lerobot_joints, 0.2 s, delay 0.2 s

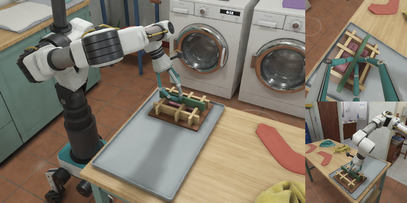R joints 126 9 -106 108 -96 75 10, 517 100 81, 45 1 -89, 0 -100 -1, 10, tips 0 -15 200, 8 6 198, -8 5 199. Torso joints 217. Base. Camera 902 -824 857, -38 68 -62, 89 46 -4
{"j1.pos": 126.4, "j2.pos": 9.2, "j3.pos": -105.6, "j4.pos": 108.1, "j5.pos": -95.7, "j6.pos": 74.9, "j7.pos": 10.1, "grip.pos": 6, "thumb_x.pos": 0.0, "thumb_y.pos": -15.4, "thumb_z.pos": 199.6, "index_x.pos": 7.7, "index_y.pos": 5.7, "index_z.pos": 198.3, "middle_x.pos": -7.8, "middle_y.pos": 5.2, "middle_z.pos": 198.8, "t1.pos": 217.1, "forward.pos": 0.0, "left.pos": 0.0, "turn_left.pos": 0.0}

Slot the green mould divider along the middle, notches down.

{"j1.pos": 125.4, "j2.pos": 8.9, "j3.pos": -106.4, "j4.pos": 108.6, "j5.pos": -97.0, "j6.pos": 74.4, "j7.pos": 11.3, "grip.pos": 0, "thumb_x.pos": 0.0, "thumb_y.pos": -8.7, "thumb_z.pos": 197.7, "index_x.pos": 7.6, "index_y.pos": 1.2, "index_z.pos": 197.9, "middle_x.pos": -8.2, "middle_y.pos": 0.5, "middle_z.pos": 198.3, "t1.pos": 217.2, "forward.pos": 0.0, "left.pos": 0.1, "turn_left.pos": 0.0}
